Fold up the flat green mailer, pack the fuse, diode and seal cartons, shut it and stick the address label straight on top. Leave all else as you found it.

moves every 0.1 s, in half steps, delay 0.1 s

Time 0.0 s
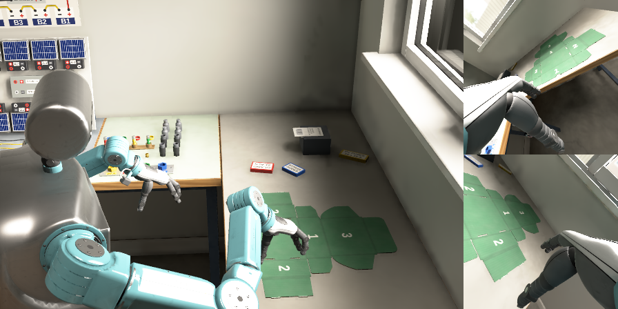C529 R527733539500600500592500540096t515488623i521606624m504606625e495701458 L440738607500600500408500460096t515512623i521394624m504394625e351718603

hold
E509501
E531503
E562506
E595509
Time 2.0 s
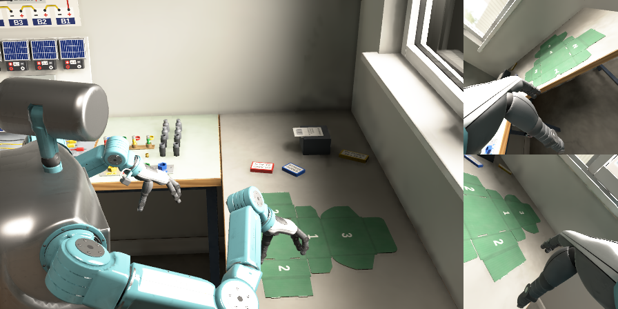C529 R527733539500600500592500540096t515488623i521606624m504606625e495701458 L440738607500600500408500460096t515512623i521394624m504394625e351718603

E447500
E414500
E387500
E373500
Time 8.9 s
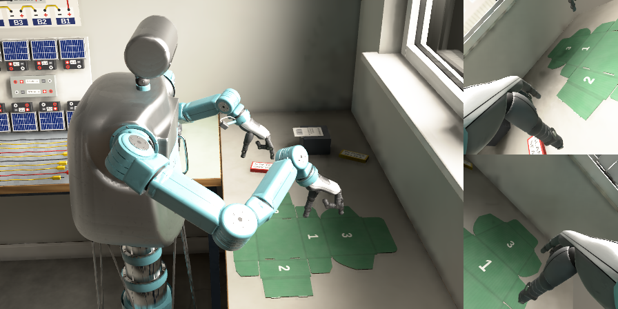C529 R563737589502600501599498514058t515495625i515592625m506543574e496703525 L521742683502600499402502521058t515505625i515408625m506456574e437719724

R497546468506444494500t500509494i500492487 L584544426494560492500t500491494i500508487e585516470
R497546468506442496500t500512487i500496493 L584544424494560492500t500488487i500504493e591518458
R497546466504442496500t501511486i500499497 L584544424494560492500t501489486i500501497e595512449
R497544466504444494500t501511497i501493497m500500499 L582544426494560492500t501489497i501507497m500500499e596506439
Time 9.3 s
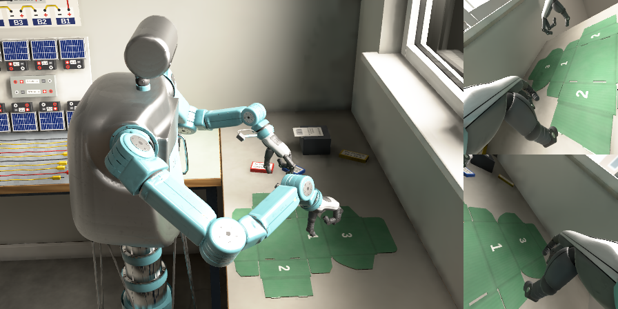C529 R562747582504600506584493553038t516508619i516580611m506543574e490704513 L538752668505600493420508560038t516492619i515420611m506456574e455722718

R497546466506444494500t499497502i500498497m500501500 L578542428494558490500t499503502i500502497m500500501
R499544468506444494500t499500495i500500497m500500501 L566534438494548492500t499500495i500500497m500500501
R499542470504446494500t500508493i501494497m500500499 L549524455496534494500t500492493i501506497m500500499
R497532478504456494500t500502493i500501499m500499500 L525512477498518496500t500498493i500499499m500500499
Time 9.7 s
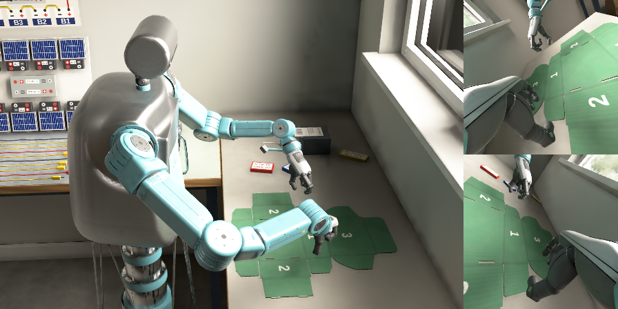C529 R562757575505599511556488582032t516514614i516577608m506544574e488703510 L555760653506599487451514586032t516486614i516423608m506456575e476722704

R496524484504468496500 L506504494500506498500
R498512492502482498500m500500501 Lm500500501
R500504498500492498500
hold
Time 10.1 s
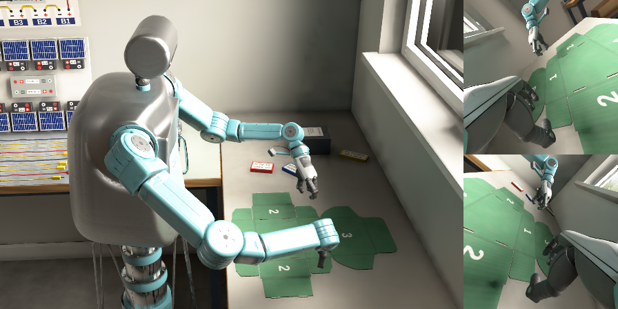C529 R561762571505599515534484593029t516516607i516578607m506543574e489706514 L558762650506599486459516590029t516484607i516422607m506456574e480721700

hold
R498518502500506500500 L502518500500496500500
R498536504500512500500 L502536500500490500500
R500544506500514500500 L500544500500488500500
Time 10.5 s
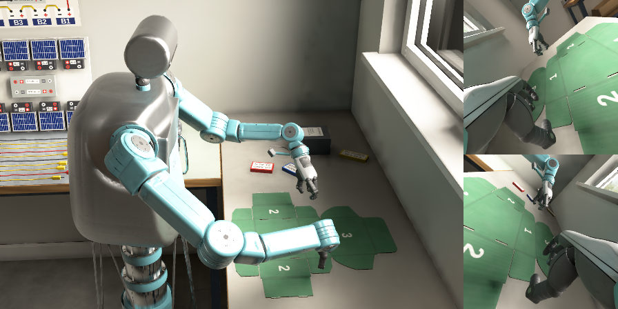C529 R561762571506599515533484593030t516516607i516578607m506543574e489706514 L558762650507599486459516590030t516484607i516422607m506456574e480721700

R500542506500514500500 L500542500500488500500
R500534504 L500534498500492500500
R498524502500504500500 L500524498500496500500
R500516502 L500518498
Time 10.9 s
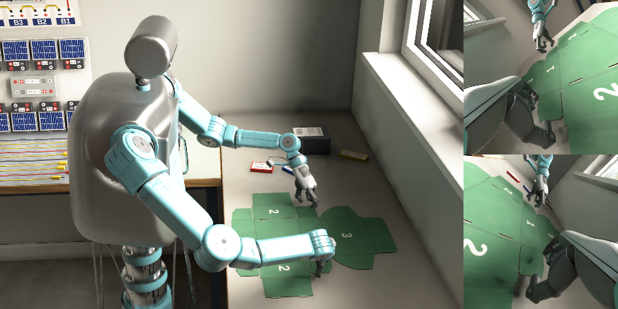C529 R561772572507599514542484589030t516516607i516578607m506543574e487710516 L558772650507599486451516586030t516484607i516422607m506456574e477724698

R500514502 L500514498
R500510502 L500508500
L500506500
hold
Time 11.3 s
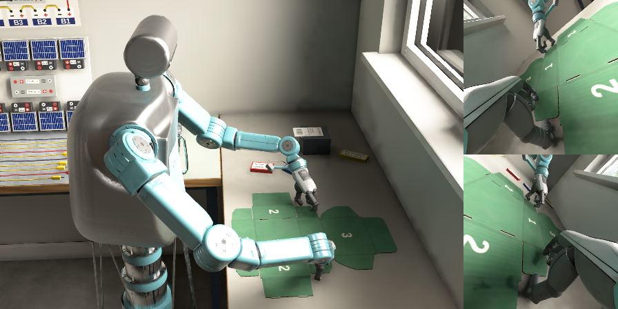C529 R561774573507599514543484589030t516516607i516578607m506543574e487711518 L558774649508599487451516586030t516484607i516422607m506456574e477724697

hold
R500504502 L502504498
R500502504 L502502496t500501500
R500502508 L502502492
R500502510 L500502488
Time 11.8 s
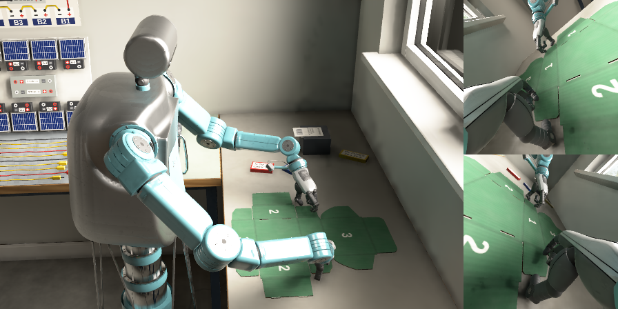C529 R561774573507599514543484589030t516516607i516578607m506543574e487711518 L558774649508599487450515586030t516484607i516422607m506456574e477724697

R498502512 L500502486
R498500514t501500500 L500502486
R500498514 L500500486
R500494512 L500496488t502498499
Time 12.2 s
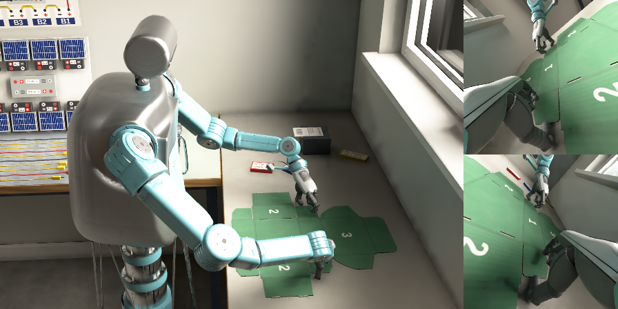C529 R561774574507599514543485589032t514514607i516578607m506543574e487711518 L558774648508599487451515586033t514487608i516422607m506456574e478724696

R498488512t503503499 L500490488t503497499
R498482512 L500482488498498500500t504496499
R498472516502502500500t504504498 L502470486498496500500
R501464522502504500500t504505498e506482486 L501464480498496500500t504495498
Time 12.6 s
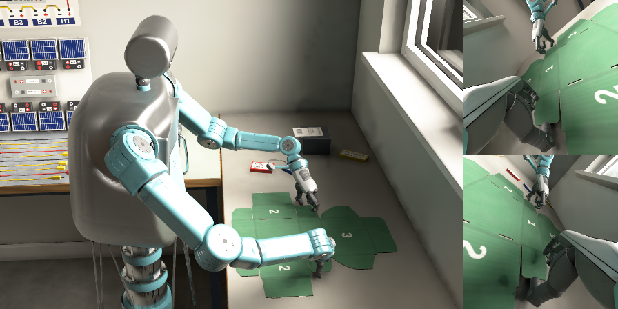C529 R561772574507599514543485589033t514513608i516578607m506543574e487711517 L558773647508599487450515586033t514487608i516422607m506456574e478724697

R501458530502508500500 L501460472498492500500t505494497
R501458538502514500500t505506497 L503458462498486500500
R501464552502518500500 L505464450498482500500
R502476560502522502500t504505498 L506476440498478500500t504496498
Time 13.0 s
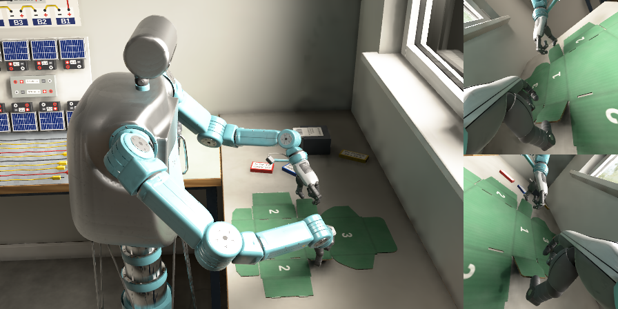C529 R561763577508599513548485586031t515515607i516578607m506543574e488706514 L559763645509599488445515583030t515484607i516422607m506456574e478724698

R502494562502526502500 L508496438498474500500
R504508558500528500500t501500500 L508510442498470500500t501501500
R505524552500530500500t500498501 L509524450500468500500t499503501
R505536544500534500500t498496501 L509536458500468500500t498504501
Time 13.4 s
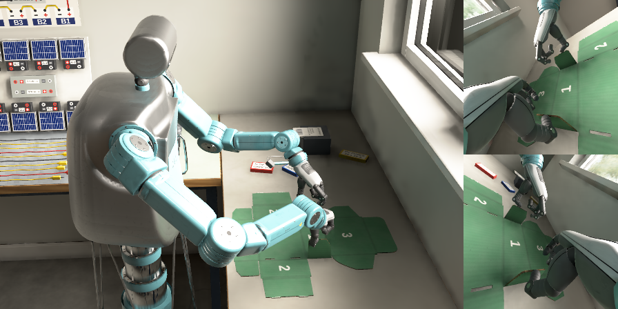C529 R562759588509599512561485578025t519521605i516578607m506543574e491706517 L560759634511599489434515573025t520479605i516422607m506456574e479726690

R505538534502534498500t498496501 L507536466498468498500t498504501
R503534524502532496500t498496501 L501536476500468498500t498503501e481518462
R502538510500532498500 L502538490500468498500t498503501e485512478
R504536502500528500500t499498500 L504536498500472500500e490506490
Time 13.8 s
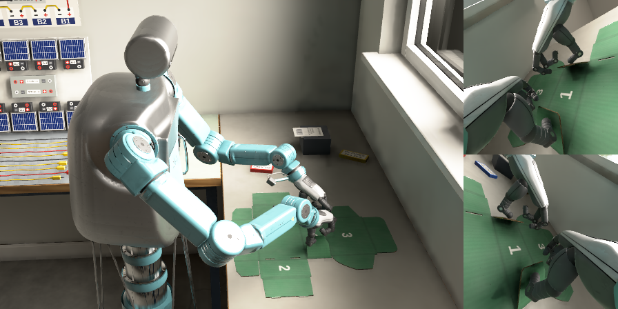C529 R563766597512599509579484559029t517517607i516578607m506543574e489714525 L562767625513599492417515553029t517483607i516422607m506456574e476731681

R504528498500520500500t499498500 L502530502500480500500t499502500e494504496
R502520496500512498500 L502520504500488498500e498502500
R500514498500506498500t499499500 L500512502500494498500e498500502
R500506500
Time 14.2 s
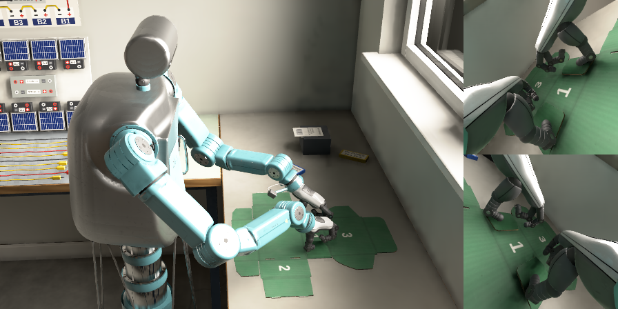C529 R563772597514599508587484546031t516515607i516578607m506543574e486719530 L562772625514599493409516539031t516485607i516422607m506456574e474732680

hold
Lt500501500
R500502498498498500500 L500504504500502500500t501500500
R498478496500486500500 L498480506500512500500
R494448494500474500500t499500500 L494450508500526500500
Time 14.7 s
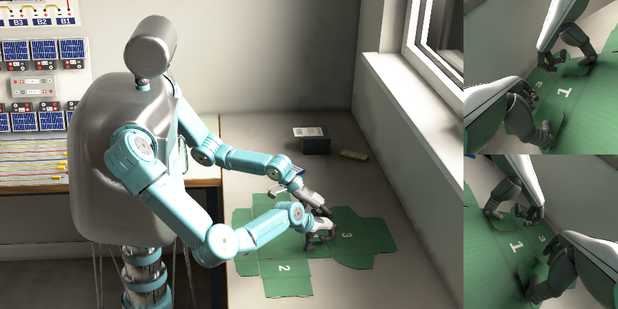C529 R563772597514599507588484545031t516515607i516578607m506543574e485719530 L562772625515599494409516539031t516485607i516422607m506456574e474732680

R488412488500458500500 L486412508500542500500
R475398481500450500500t500501499 L474398517500552500500
R451424455500454500500t501501500 L447424541500546500500
R422464430500464502500 L418464564500536502500t500499500
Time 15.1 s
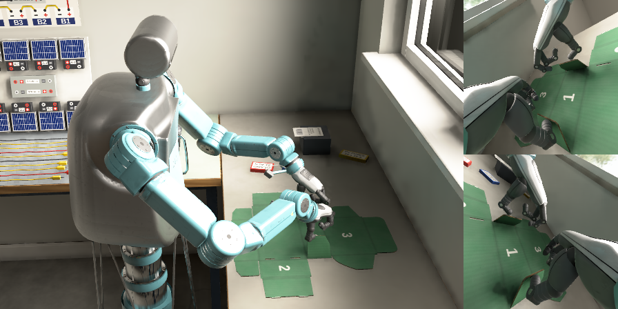C529 R560756594512599510572484567031t515515607i516578607m506543574e489709519 L559757628513599490423516562031t516485607i516422607m506456574e479725692

R406492421502470502500 L400492573500530502500
R402508423502476502500 L396506569500524502500
R398528439500480502500e430478424 L393526555500520502500
R393544455500482502500 L391544539498518502500
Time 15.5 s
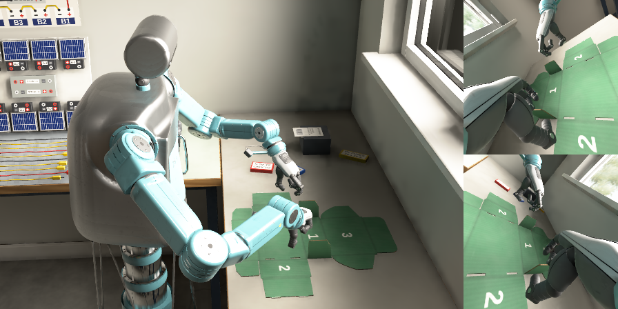C529 R542753579509599513555484582030t516516607i516578607m506543574e478703499 L540753642510599488439515577030t516484607i516422607m506456575e467721712

R393556469500486502500 L393556525498514500500
R399560477500488500500 L398560517500512500500
R415554482500490500500 L416552510500510502500
R438540488500494502500 L438540508500508502500
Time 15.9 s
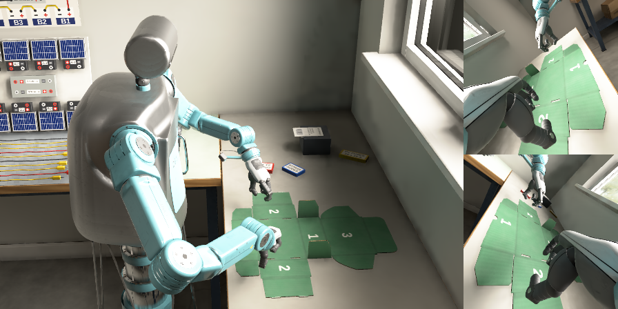C529 R522762572508599514547484587030t516516607i516578607m506543574e464701488 L519762647509599487447516583030t516484607i516422607m506456575e449717724

R468520495500496502500 L466522503
R490508498
hold
hold
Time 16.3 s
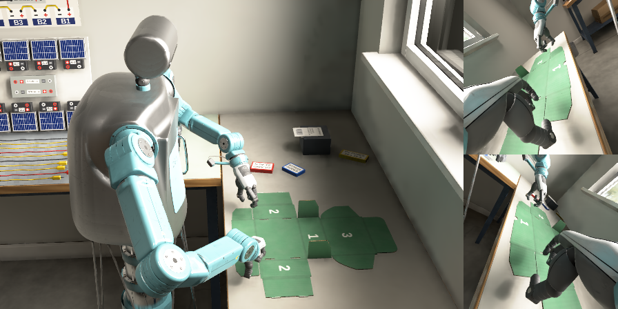C529 R511769570507599514543484589030t516516607i516578607m506543574e459701486 L508769649508599486450516585030t516484607i516422607m506456575e444716726

R502512504 L500514498
R502526506 L502528496
R500528506 L502530494
R500522506 L502522494
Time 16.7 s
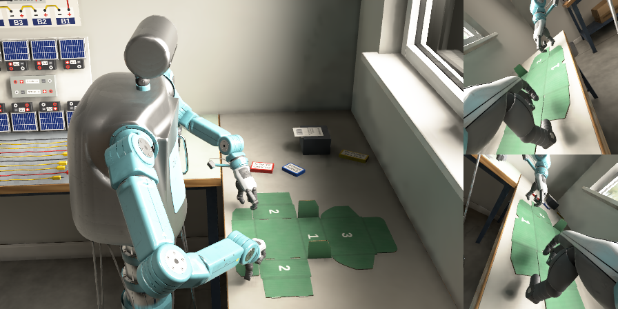C529 R511772570507599514543484589030t516516607i516578607m506543574e460702487 L508772648508599486450516585030t516484607i516422607m506456575e444717725

R500512506 L500512496
R500504506 L500504496
R500502508 L500504494
R500502510 L500502490t500501500
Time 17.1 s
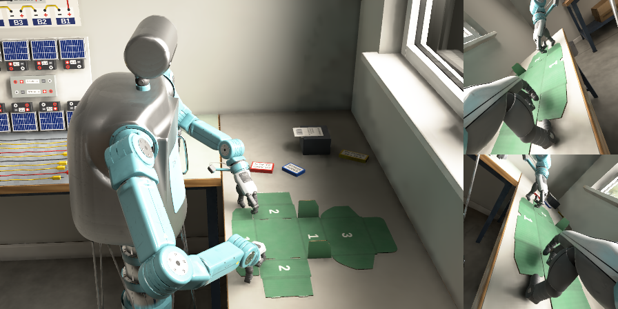C529 R511774571507599514543484589030t516516607i516578607m506543574e460704489 L508774647508599486450516585030t516484607i516422607m506456575e444718724

R500502512 L502502486
R500500514 L502502486
R500498514 L500500488
R500494512t502502499 L500496490t502497499
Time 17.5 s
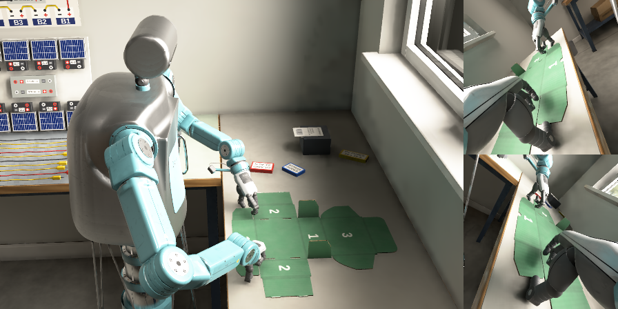C529 R511774572507599513543485589032t514514608i516578607m506543574e460705489 L509774646508599487451515586033t514487608i516422607m506456575e444719723

R500488512t503503498 L500488490t503496499
R500482512t504504498 L502482490
R498470514502502500500 L502472486498496500500t504495498e496508492
R499464520502506500500t505505497 L501464480498494500500t505494497
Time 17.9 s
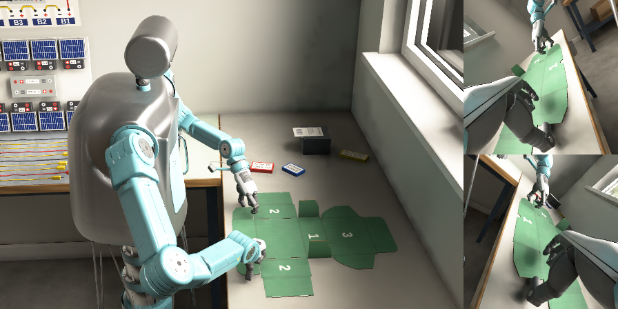C529 R512773573507599513543485589033t514513608i516578607m506543574e460705489 L509773646508599487451515586033t513487609i516422607m506456575e444719723

R499460528502510500500t505505497 L501458472498490500500
R499458538504514500500t505506497 L503458462498486500500
R501464550504518500500 L505464450496480500500t506494497
R502476560504522500500t506504498 L506474442496476500500
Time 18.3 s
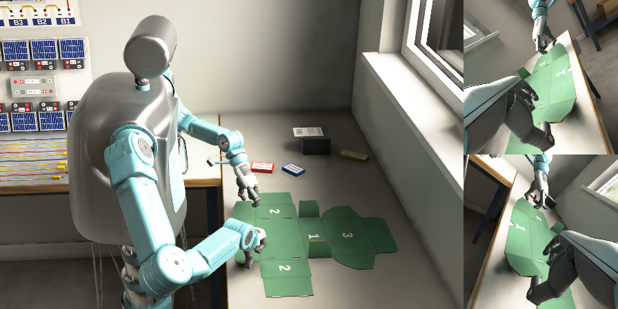C529 R512763576508599512548486587031t514515607i516578607m506543574e460704489 L509764643508599489446514583031t513485607i516422607m506456575e445721721

R504494562502526500500 L508494438498474500500t506497498
R506508558502530500500t503499500 L508508440498470498500
R505522552500532500500t501496501 L509524450500468498500t501503500
R505534542500534500500t499495501 L509534458500466500500t499505501
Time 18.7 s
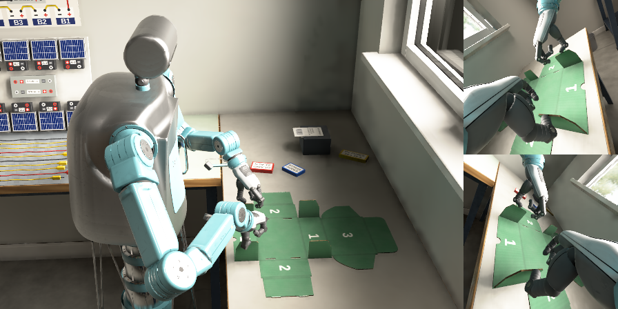C529 R512759586509599512560485579024t519521605i516578607m506543574e461715498 L510759632510599489434515574024t520479605i516422607m506456575e444732707

R503536534502532498500t498495501 L505536466498470498500t498505501
R501536524502526498500t497496501e477538543 L501536476500476498500t498505501
R500538514500514498500t497496500 L502538486500486498500t497504501
R502536506t498497500 L502536494t498504500
